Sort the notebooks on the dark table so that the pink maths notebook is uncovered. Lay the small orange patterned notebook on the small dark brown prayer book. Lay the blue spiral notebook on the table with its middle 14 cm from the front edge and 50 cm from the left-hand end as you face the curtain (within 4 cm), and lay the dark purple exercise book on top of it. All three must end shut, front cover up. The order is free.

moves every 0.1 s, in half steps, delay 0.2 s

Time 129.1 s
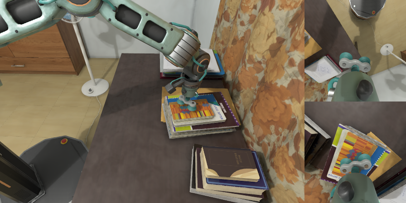C546 R533618359500600500426500567040e466522352 L434561442500600501432500574040e362488447

hold
R500504500
hold
R500502498500500500460
hold
R500502500
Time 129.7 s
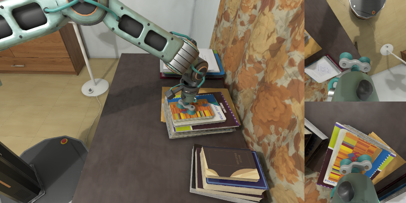C546 R533621359500600500426500567040e467525352 L434561442500600501432500574040e362488447

hold
R500502500
hold
hold
hold
R500492500
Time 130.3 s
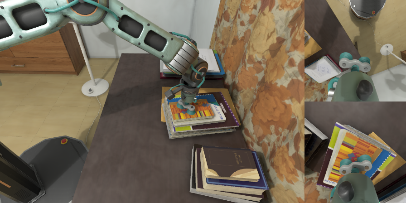C546 R533621359500600500426500567000e467525352 L434561442500600501432500574040e362488447

R500482500
R500466500
R500452496
R503438488502502500500
R506432476502506502500
